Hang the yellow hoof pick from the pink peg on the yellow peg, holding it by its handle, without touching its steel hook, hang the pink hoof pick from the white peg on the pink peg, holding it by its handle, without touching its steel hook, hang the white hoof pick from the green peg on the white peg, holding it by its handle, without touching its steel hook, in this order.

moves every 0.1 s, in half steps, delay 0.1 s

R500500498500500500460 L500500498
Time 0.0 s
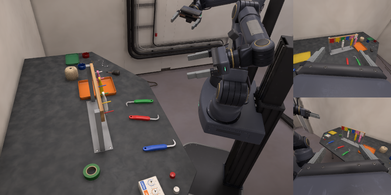C538 R549602539448526419415490551110e648561558 L538596420407533516516497599110e605569487

R496502489500500498460
R489506475501500496460
R475514456503502496500
R459522434503504495460
R447528419504504493460
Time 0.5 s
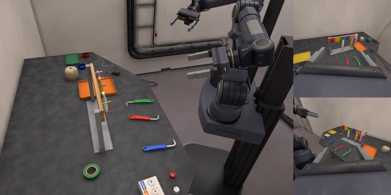C538 R543605529448529420415492552076e646561560 L538596420407533516516497599110e605569487

R442534416504504491472
R438536415504504491500
R436538415504504493500
R434540417504504493500
R433542420504506493500
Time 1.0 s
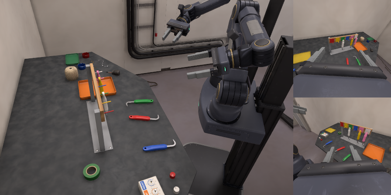C538 R526615506449536422416497554048e625560567 L538597420407533516516497599110e605569487

R432542424506510493500
R428542426506512493500
R426546425506514493500
R423548431506518493500
R422548435506520493500
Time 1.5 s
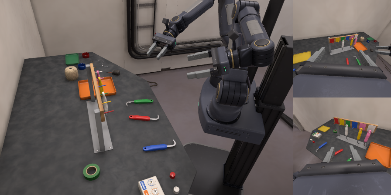C538 R506628486443544430422500563048e597564564 L538597420407533516516497599110e605569487

R419548438504522493500
R418548444504526493500
R415550447506528493500
R412552453506530493500
R406554460506532493500e421550430
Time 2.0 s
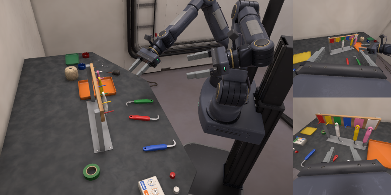C538 R483642471433552447439502579048e573573549 L538597420407533516516497599110e605569487

R409550475503532495500e430554434
R415548488503532495500e441554439
R427540499503530495500 L504498501
R441530508503526496500
R456522515502522498500
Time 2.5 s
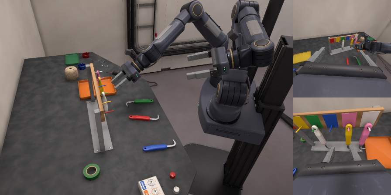C538 R462655468424557469463502593048e558587534 L538597419407533516516497599110e605569487

R472514515500516500500
R486504509500508500500
hold
hold
hold
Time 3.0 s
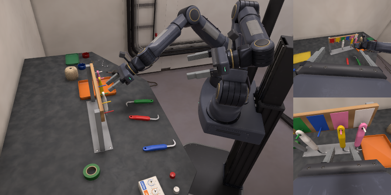C538 R458657470423558474470502595048e556589532 L538597419407533516516497599110e605569487

hold
hold
R504498501
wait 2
R500498502
R486502497
R471510492
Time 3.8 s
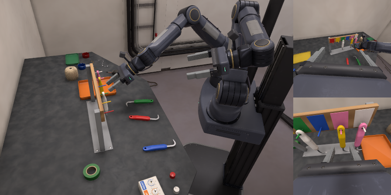C538 R457657470422558474470502595048e555590532 L538597419407533516516497599110e605569487

R460514487498502500500
R454514486
R463510490
R480506496500500502460
R492500498500500502460
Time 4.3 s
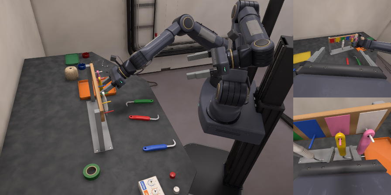C538 R447660467423558475471502596048e549601529 L538597419407533516516497599110e605569487

R498498500500500500460
R500498500500500500500
R502498500500500500460
hold
hold
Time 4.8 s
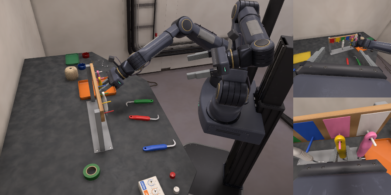C538 R446661466422558475471502596023e549602529 L538597419407533516516497599110e605569487

hold
hold
R508494502
R515492505
R525492507
R535494509
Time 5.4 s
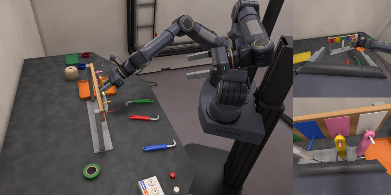C538 R449660467422558475471502596023e550598530 L538597419407533516516497599110e605569487

R542494507
R543496499
R547496471
R549496443
R545496422
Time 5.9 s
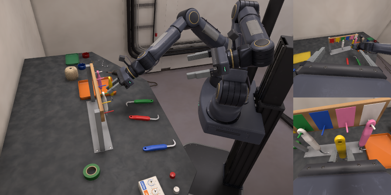C538 R460659461422558475471502596023e556590526 L538597420407533516516497599110e605569487

R539498410
R536498405
R530498408
R522498417
R515500428
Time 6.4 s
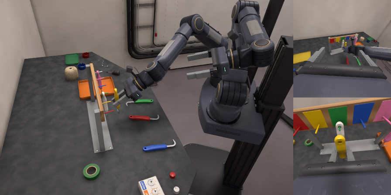C538 R468659437423558475471502596023e557595510 L538597419407533516516497599110e605569487

R508500442
R501498455
R496498471
R495498485
hold
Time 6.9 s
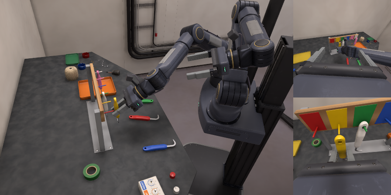C538 R468659426422558475471502596023e557602502 L538597419407533516516497599110e605569487

hold
R502498502
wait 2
R498496500
R494496499
R494498499
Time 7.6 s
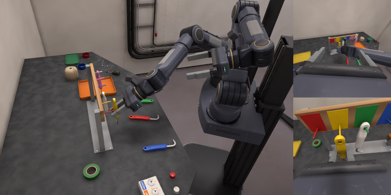C538 R467659426423558475471502596023e556603501 L538597419407533516516497599110e605569487

R492498498
R492498498500500502500
R492500498
R492498498
R494498499
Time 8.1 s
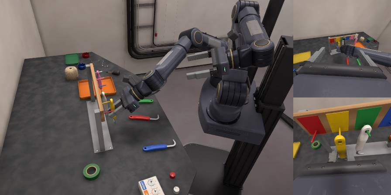C538 R464660425422558475471502596023e556607500 L538597419407533516516497599110e605569487

R492498498
R493498496
R492498498
R492498498
R492500498
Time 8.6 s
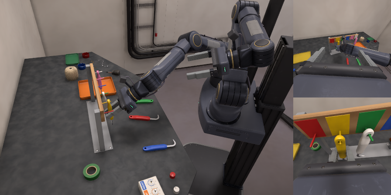C538 R462660424422558475471502596023e555610499 L538597419407533516516497599110e605569487

R492498498
R494500499
R494502499
hold
hold
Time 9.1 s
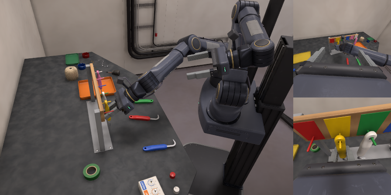C538 R459661423422558475471502596023e554614497 L538597419407533516516497599110e605569487

hold
hold
R502496500500500500525
hold
hold
hold
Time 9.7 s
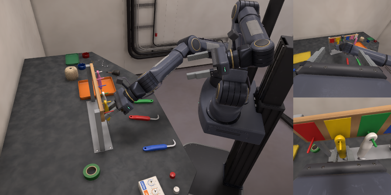C538 R459660423422558475471502596034e554614497 L538597419407533516516497599110e605569487

hold
hold
R504498503
R515496505
R527490510
R540484523
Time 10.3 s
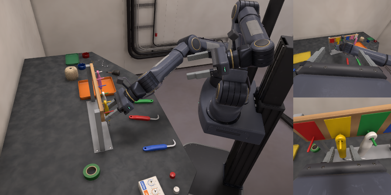C538 R461660424422558475471502596048e555610499 L538597419407533516516497599110e605569487

R547484539e519426537
R535486569e518424551
R516488591
R499490604
R490492608
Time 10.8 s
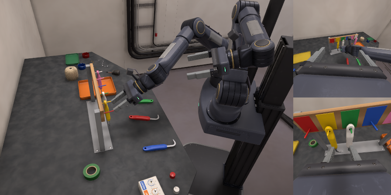C538 R468657440422557475471502596048e558591514 L538597419407533516516497599110e605569487

R484496605
R479496602
R475496599
R474496595
R474498586
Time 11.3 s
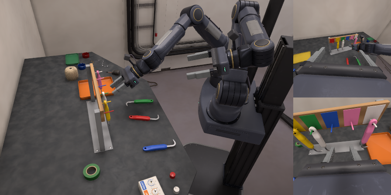C538 R462656468422557475471502596048e558586532 L538597419407533516516497599110e605569487

R475500570
R476500554
R480500539500498500500
R483500523
R487500512
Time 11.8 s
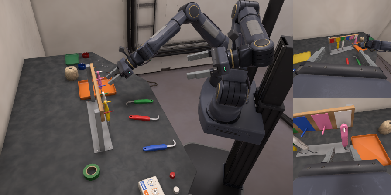C538 R455656484423558474470502595048e557588541 L538597420407533516516497599110e605569487

hold
R500498502
hold
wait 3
R504498499
hold
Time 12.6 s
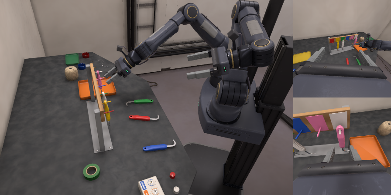C538 R454656484423558474470502595048e556589542 L538597420407533516516497599110e605569487

R502498498
hold
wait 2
R487504495
R470510489
R456516487500502500500
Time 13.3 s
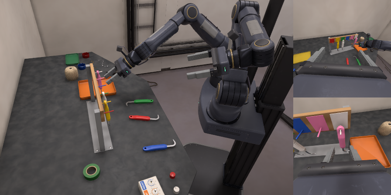C538 R451657483423558474470502595048e553593541 L538597420407533516516497599110e605569487

R454516486
R465512491
R478504495502500500460
R490500498502500500460
R496500497500500502460
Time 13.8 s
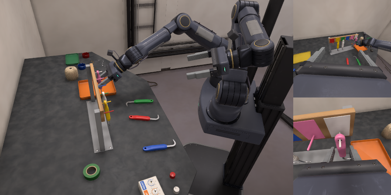C538 R442661481423558475470502596048e548602538 L538597420407533516516497599110e605569487

hold
R502498500500500500465
hold
hold
hold
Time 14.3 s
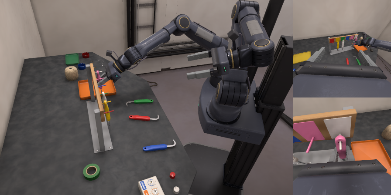C538 R441661480422558475471502596023e548603538 L538597419407533516516497599110e605569487

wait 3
R510496502
R517492506
R529490508
R539492510
R545494508
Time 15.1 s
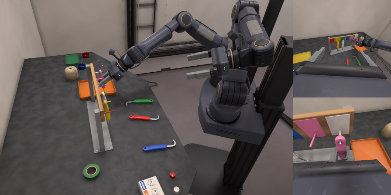C538 R447660482422558475471502596023e551596539 L538597420407533516516497599110e605569487

R551494499e532452486
R551494472e527462469
R542496447
R518500443
R500502451
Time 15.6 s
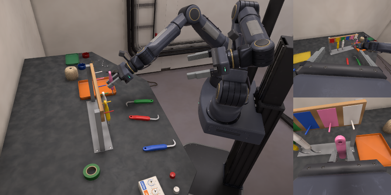C538 R457659473422558475471502596023e556589532 L538597419407533516516497599110e605569487

R490502469
R489498485
hold
hold
R502498500
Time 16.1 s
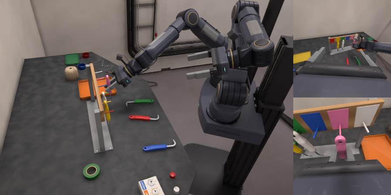C538 R455659469422558475471502596023e554592529 L538597419407533516516497599110e605569487

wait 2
R498498500
R494498499
R492500498
R492500498
R492498498
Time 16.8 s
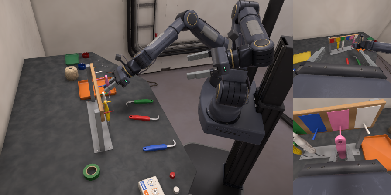C538 R453660468422558475471502596023e553594529 L538597419407533516516497599110e605569487

R490498498
R490498498
R493500496
R493498496
R493498496
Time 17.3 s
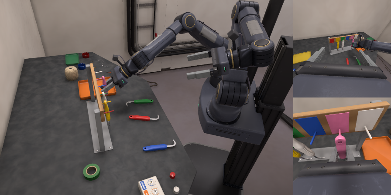C538 R450660467422558475471502596023e551597529 L538597419407533516516497599110e605569487

R490498498
R492500498
R492498498
R492500498
R492500498
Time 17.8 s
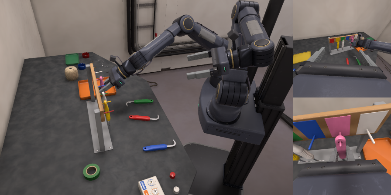C538 R447660466422558475471502596023e549601528 L538597419407533516516497599110e605569487

R492500498
R496498499
hold
hold
R502498498500500500525
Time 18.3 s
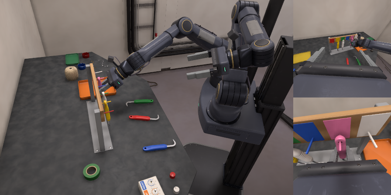C538 R445661466422558475471502596023e549602528 L538597419407533516516497599110e605569487

hold
hold
hold
hold
hold
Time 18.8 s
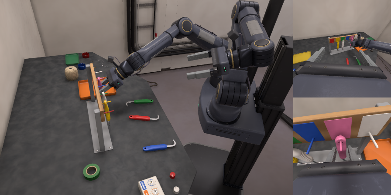C538 R445661466423558475471502596048e549602528 L538597419407533516516497599110e605569487

hold
hold
R509496504
R523494509
R542488507
R561482501
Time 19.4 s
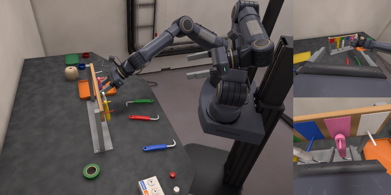C538 R448660467422558475471502596048e551597529 L538597419407533516516497599110e605569487

R574480481
R574484448
R561490423500500500500
R546494416500500502500
R531498423
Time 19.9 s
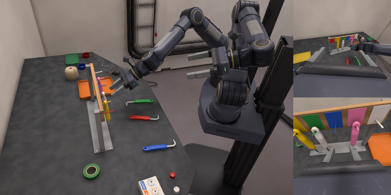C538 R465656455422557475470502595048e559588520 L538597419407533516516497599110e605569487

R513500437
R503500456
R497500475
R495498487
hold
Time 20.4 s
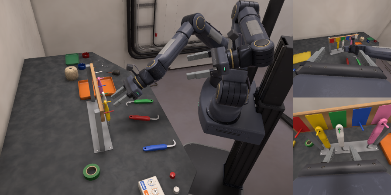C538 R467657441422557475471502596048e558593512 L538597419407533516516497599110e605569487

R502498500
hold
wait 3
R502498502
R501498504
hold
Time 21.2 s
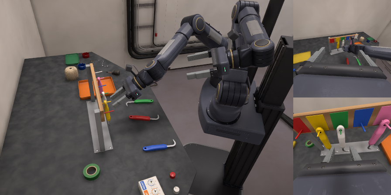C538 R466657441422557475470502596048e558593512 L538597419407533516516497599110e605569487

hold
hold
R487502495
R470508489
R458514487498500500500
R456512485
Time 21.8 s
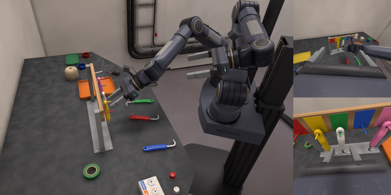C538 R462658440422557475470502596048e555599511 L538597419407533516516497599110e605569487

R465510491
R478504495500500502460
R492500498500500502460
R498498498500498502460
hold
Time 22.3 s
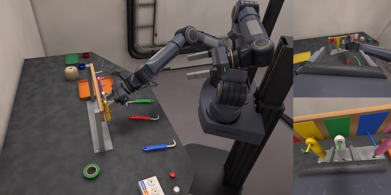C538 R455661438422557474470502595048e552606508 L538597419407533516516497599110e605569487

R502498500500500500460
R502498502500500500469
hold
hold
R504498501
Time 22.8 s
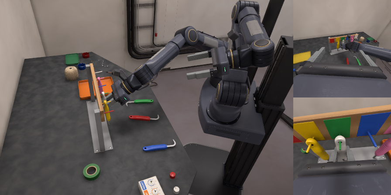C538 R454661438422557474470502595023e552607508 L538597419407533516516497599110e605569487

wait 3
R507496504
R515492505
R525492507
R534492511e519460506
R537494518
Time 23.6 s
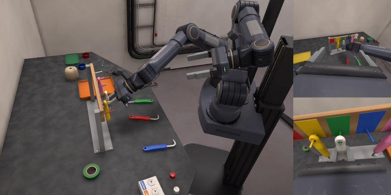C538 R459660439422556474470502595023e554600510 L538597419407533516516497599110e605569487

R535492528
R521494554
R508496577
R493498592
R483496599
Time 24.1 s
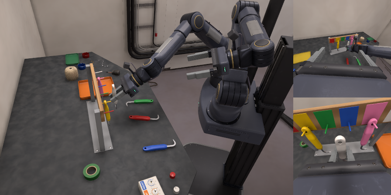C538 R463659455422556474470502595023e558590520 L538597419407533516516497599110e605569487

R475498599
R472498592
R471498580
R474498566
R473498552
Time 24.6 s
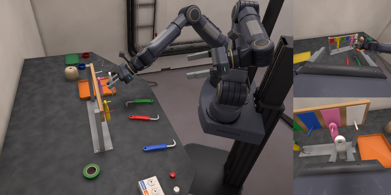C538 R455659478422557474470502595023e556589535 L538597420407533516516497599110e605569487

R476498538
R481500523
R486500507
hold
R500498500
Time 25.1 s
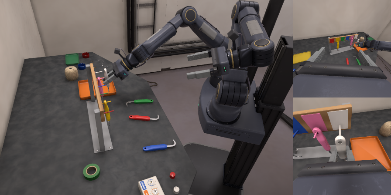C538 R450659483422557474470502595023e554592539 L538597420407533516516497599110e605569487

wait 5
R502498498
hold
hold
hold
R500498500
R496498501
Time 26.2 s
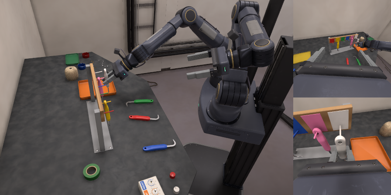C538 R450659483422557474470502595023e554592539 L538597420407533516516497599110e605569487

R494500501
R492500498
R493500496
R492500498
R490498498
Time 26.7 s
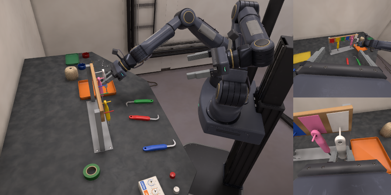C538 R447660482422557474470502595023e552595539 L538597419407533516516497599110e605569487

R491498496
R493498496
R492498498
R492498498
R493500496
